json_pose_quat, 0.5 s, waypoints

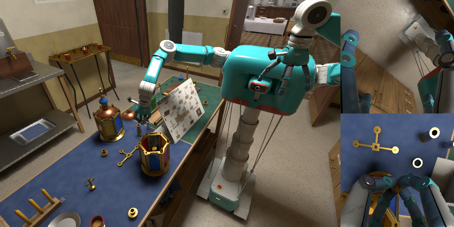R 526 -507 1033, 4 -24 -97, -79 58 -18, 10, tips 0 -12 122, 11 0 122, 0 11 122, -12 0 122. L 414 67 1359, 0 0 -100, 0 -100 0, 126, tips 0 73 123, 73 0 123, 0 -73 123, -73 0 123. Base. Camera 1093 7 1645, -69 -40 -60, -50 87 -1
{"right": {"position": [0.526, -0.507, 1.033], "rotation": [0.034, 0.440, -0.889, 0.119], "gripper": 0.010, "thumb": [0.000, -0.012, 0.122], "index": [0.011, 0.000, 0.122], "middle": [0.000, 0.011, 0.122], "ring": [-0.012, 0.000, 0.122]}, "left": {"position": [0.414, 0.067, 1.359], "rotation": [0.000, 1.000, 0.000, -0.001], "gripper": 0.126, "thumb": [0.000, 0.073, 0.123], "index": [0.073, 0.000, 0.123], "middle": [0.000, -0.073, 0.123], "ring": [-0.073, 0.000, 0.123]}, "base": [0.000, 0.000, 0.000]}

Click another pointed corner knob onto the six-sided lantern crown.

{"right": {"position": [0.580, -0.379, 1.044], "rotation": [0.032, 0.427, -0.896, 0.119], "gripper": 0.000, "thumb": [0.000, 0.004, 0.112], "index": [-0.013, 0.000, 0.106], "middle": [0.000, -0.012, 0.107], "ring": [0.011, 0.000, 0.107]}}
